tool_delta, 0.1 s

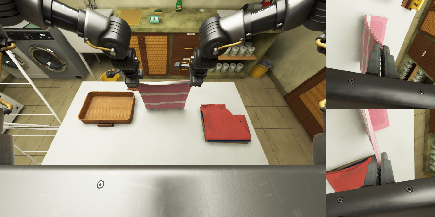R 144 456 447, 0 93 36, -1 -36 93, 3. L -134 452 439, 0 93 36, 0 -36 93, 4. Base. Head 0 58. Camera 789, 0 85 53, 100 0 0

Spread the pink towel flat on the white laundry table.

R499460515504500501497 L501460515504501499496
